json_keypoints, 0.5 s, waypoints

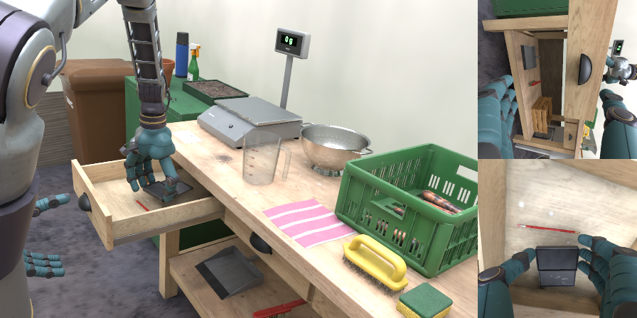R 756 -114 64, 5 -1 -100, 49 87 1, 105, tips 0 -67 232, 37 60 234, 0 66 235, -37 65 235. L 524 108 -23, 70 -70 -17, 12 -12 99, 202, tips 0 120 232, 37 -117 235, 0 -117 235, -37 -117 235. Camera -371 -576 724, 90 15 -40, 20 -98 9
{"right": {"points": [750.1, -112.6, 184.0, 725.2, -168.4, 63.3, 786.6, -59.8, 64.9], "thumb": [0.0, -67.5, 231.7], "index": [36.8, 60.0, 234.4], "middle": [0.0, 65.6, 234.7], "ring": [-36.8, 65.2, 234.5]}, "left": {"points": [440.4, 191.7, -2.7, 537.9, 95.0, 85.8, 510.3, 121.5, -132.6], "thumb": [0.0, 119.9, 232.1], "index": [36.8, -116.6, 234.9], "middle": [0.0, -117.4, 235.0], "ring": [-36.8, -117.4, 235.0]}}

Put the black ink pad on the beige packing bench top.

{"right": {"points": [713.7, -73.9, 282.4, 688.6, -122.7, 162.5, 747.6, -30.5, 162.6], "thumb": [0.0, -56.4, 230.7], "index": [36.9, 59.8, 234.4], "middle": [0.0, 57.3, 234.5], "ring": [-36.9, 56.6, 233.7]}, "left": {"points": [440.7, 191.6, -2.5, 538.3, 94.7, 85.6, 510.5, 121.8, -132.7], "thumb": [0.0, 119.2, 232.4], "index": [36.9, -116.3, 235.3], "middle": [0.0, -117.2, 235.1], "ring": [-36.9, -117.2, 235.1]}}
